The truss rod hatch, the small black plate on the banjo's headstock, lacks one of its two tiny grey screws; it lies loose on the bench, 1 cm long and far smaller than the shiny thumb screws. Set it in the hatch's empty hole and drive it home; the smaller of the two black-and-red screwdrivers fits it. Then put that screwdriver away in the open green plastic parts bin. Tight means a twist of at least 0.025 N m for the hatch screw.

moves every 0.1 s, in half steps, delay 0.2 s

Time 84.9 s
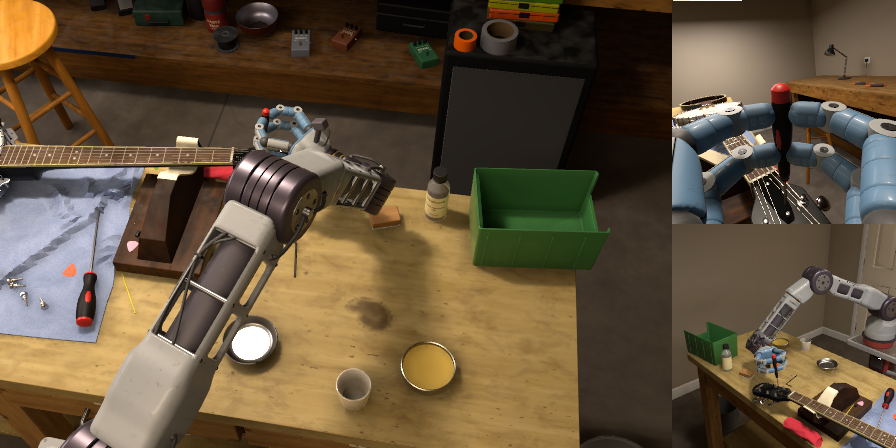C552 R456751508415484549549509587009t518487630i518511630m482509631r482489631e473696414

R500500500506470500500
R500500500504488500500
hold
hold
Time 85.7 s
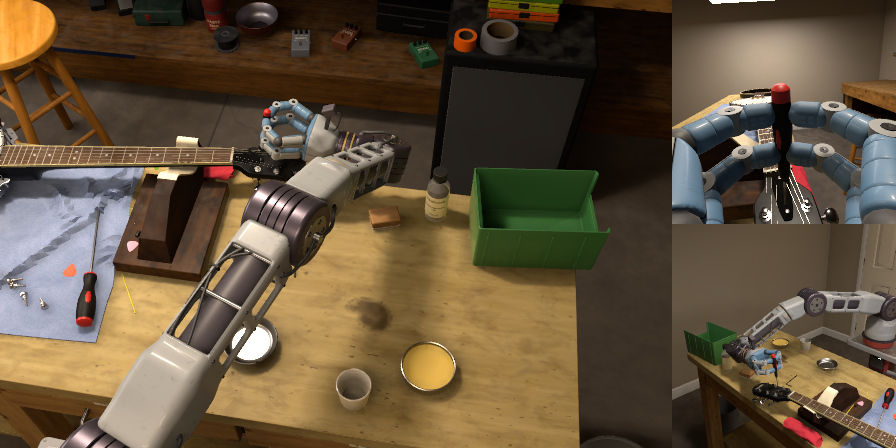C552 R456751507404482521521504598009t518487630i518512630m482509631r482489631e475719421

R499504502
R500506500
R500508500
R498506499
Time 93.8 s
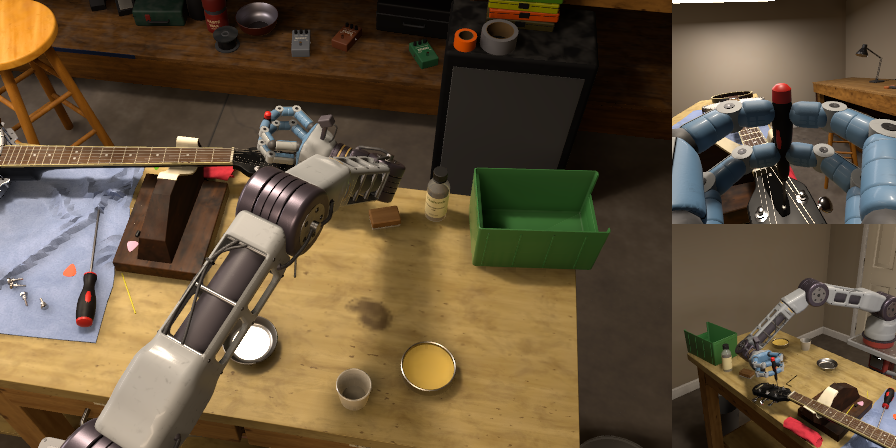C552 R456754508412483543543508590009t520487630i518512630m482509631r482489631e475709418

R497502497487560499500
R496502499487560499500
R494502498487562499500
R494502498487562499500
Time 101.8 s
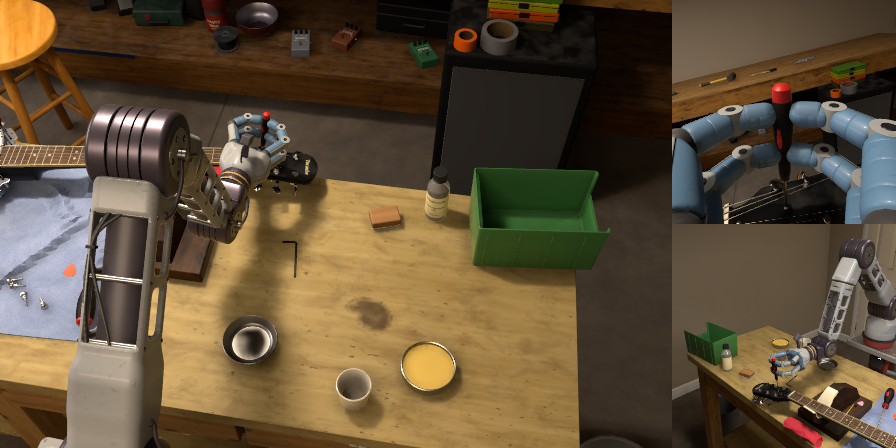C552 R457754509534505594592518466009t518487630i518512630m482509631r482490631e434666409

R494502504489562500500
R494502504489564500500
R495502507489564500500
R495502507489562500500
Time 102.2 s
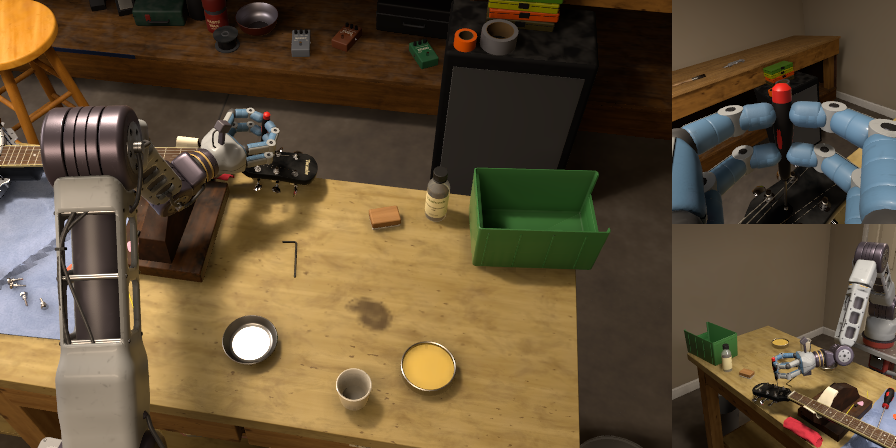C552 R458754509571512569568514428009t518487630i518512630m482509631r482490631e419668411

R495502507489562500500
R495502507489564500500i501473477m501477484r501525481
R497502507491562501500
R496504505493550502500
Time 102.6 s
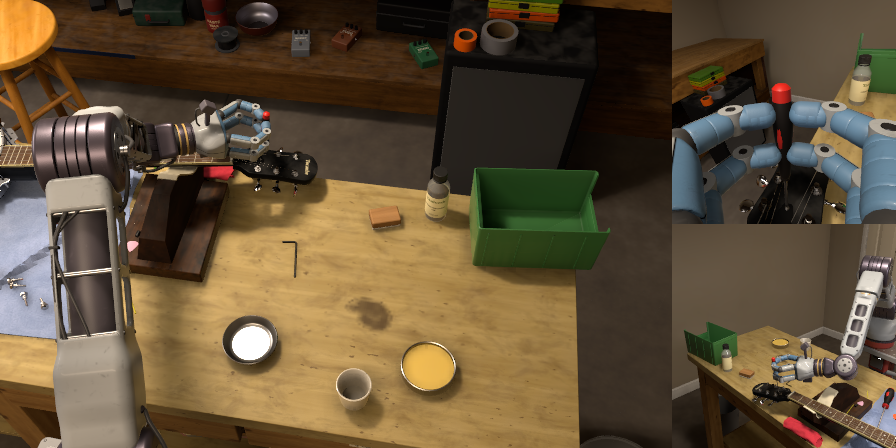C552 R458754508594517530529507405009t518487630i518512630m482509631r482490631e411678418

R499504504494538500500
R499498502498522499500
R499494502500508500500
R500490500504488500500
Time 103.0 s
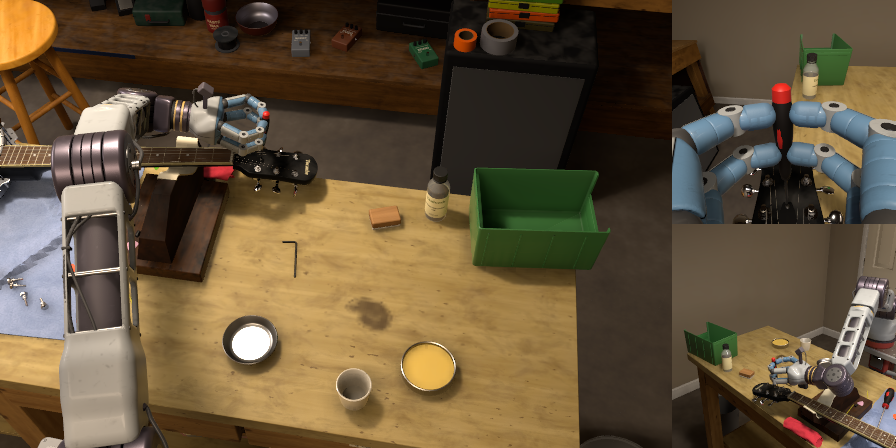C552 R458754508598519497497501400009t518487630i518512630m482509632r482490631e409695427

R502488501507470498500
R503490497511450498500
R503498499513436499500
R502498494515430501500
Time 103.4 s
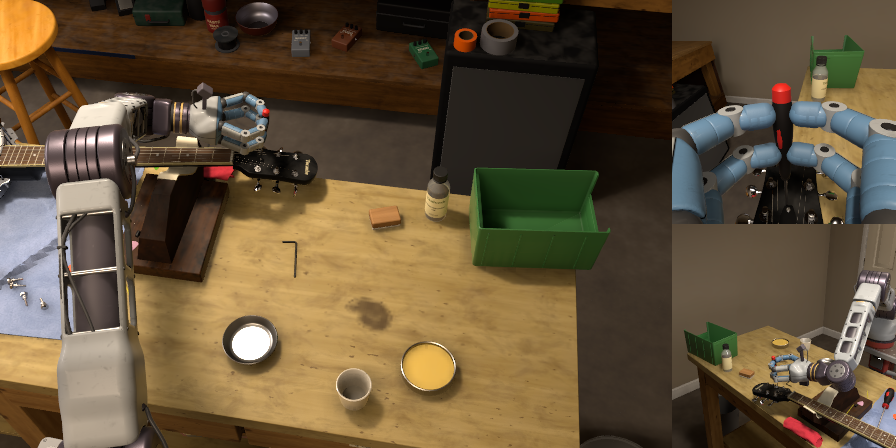C552 R458753508598518511511504401009t518487630i518512630m482509631r482490631e409690425

R502500494513426501500
R502500494513428501500
R503502497513432501500
R505502498513434501500
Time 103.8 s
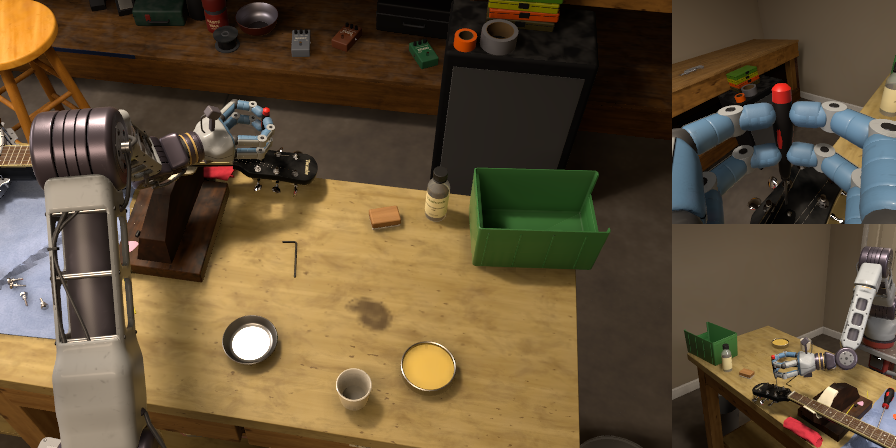C552 R458752509579514560559513420009t518487630i518512630m482509631r482490631e414671414

R505500498513432501500
R504498500513432499500
R504500500513432499500
R506500500513432499500
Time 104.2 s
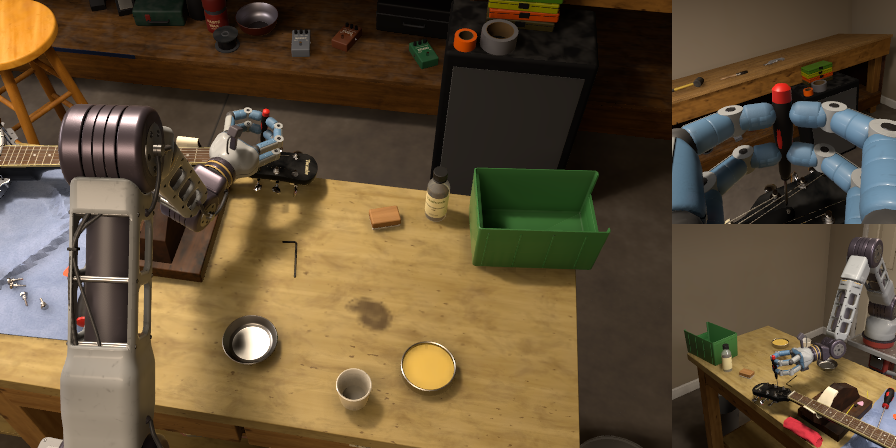C552 R458752509541507591589518459009t518487630i518512630m482509631r482490631e427664408

R506498500515432499500
R507498503515430499500
R507498503515426499500
R507498503517422500500
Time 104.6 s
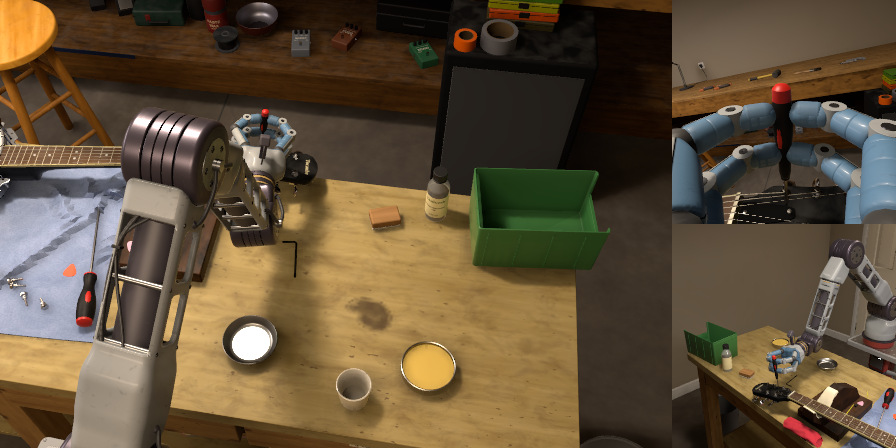C552 R456752509493498600598520507009t518487630i518512630m482509631r482490631e446667407

R507498503517420500500
R509498504518418498500
R509498504518420498500
R509500504515428499500
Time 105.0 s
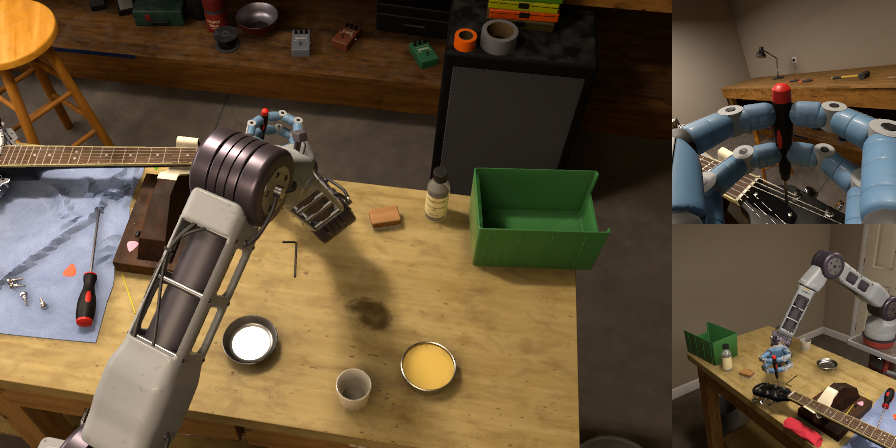C552 R456752509448489584583517554009t518487630i518512630m482509631r482490631e464680409

R507500503515436501500
R506500502513444501500
R501502503511452500500
R500500500506470500500
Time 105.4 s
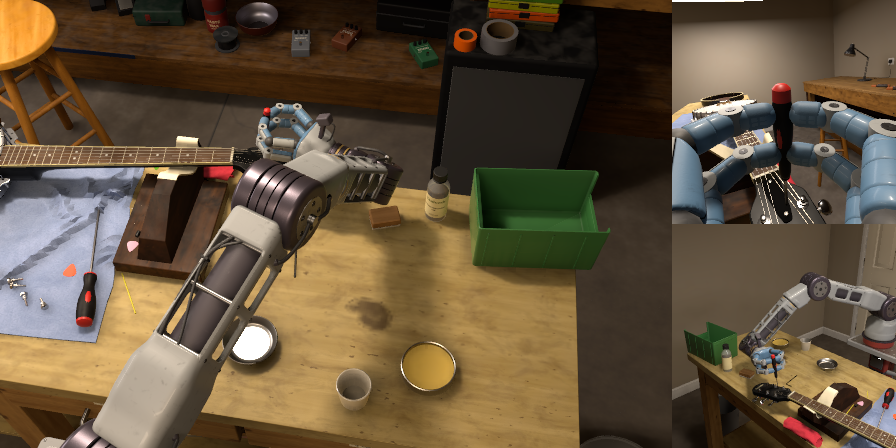C552 R456752508410483540539508592009t518487630i518512630m482509631r482490631e474703416

R500500500504488501500
hold
hold
R499500502
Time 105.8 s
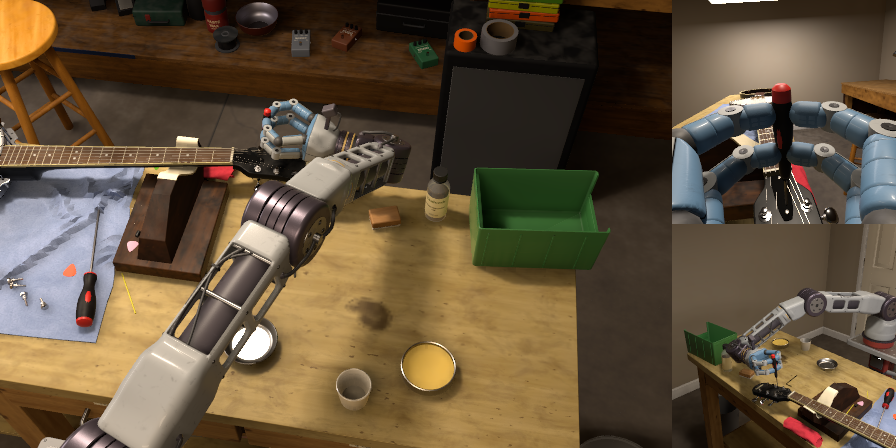C552 R456751507404482521521504598009t518487630i518512630m482509631r482490631e475720421

R500506500
R498512499
R498512499
R498510499
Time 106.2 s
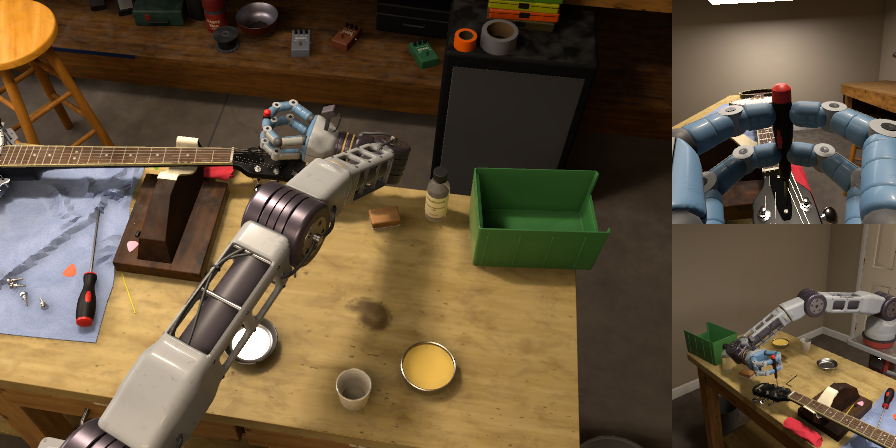C552 R456752508404482521521504598009t518487630i518512630m482509631r482490631e475720421

R500506500
R500504500
hold
hold
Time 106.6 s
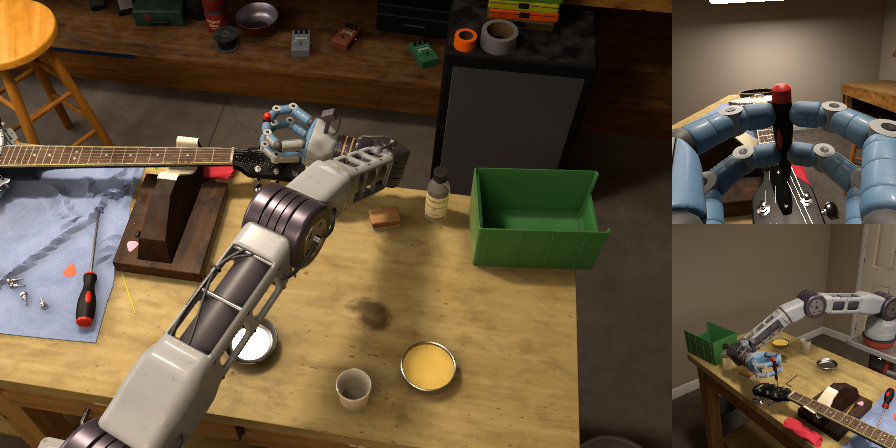C552 R456754508404481522521504598009t518487630i518512630m482509631r482490631e475721421

R500502500497512501500
R498502499494526500500
R497502497492540499500
R497502497489552500500
R497502497489558500500
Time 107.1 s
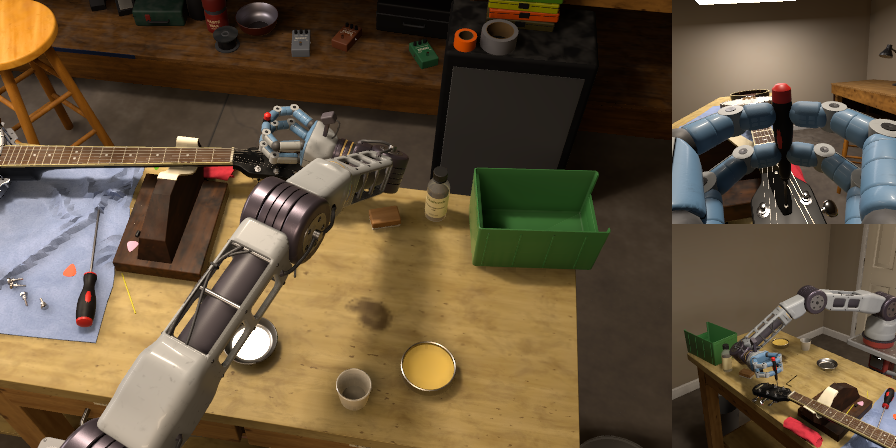C552 R456754508406481528527505596009t518487630i518512630m482509631r482490631e475714420

R495502496487560499500t500515489m500477483r500525480
R494502498487560499500
R494502498487560499500
R496502500489560502500
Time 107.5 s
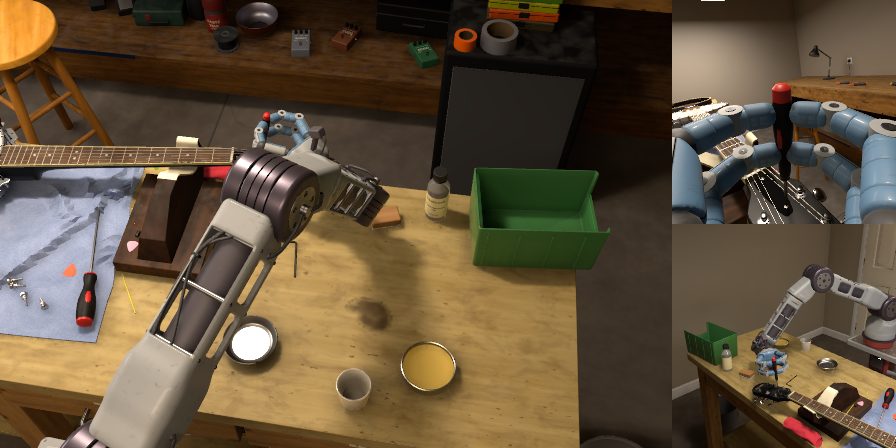C552 R456754508427485566565513575009t518487630i518512630m482509631r482490631e471692413

R496502500489562502500
R494502500487562501500
R493502502487562499500
R495504502489562500500
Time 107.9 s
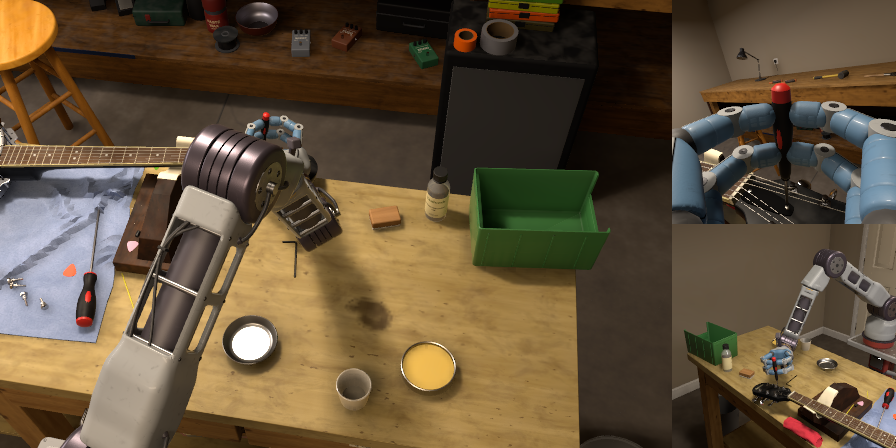C552 R456754509463491592591518538009t518487630i518512630m482509631r482490631e460677409

R495504502489562502500
R495504502489562502500
R495502502487562501500
R496502505487564501500
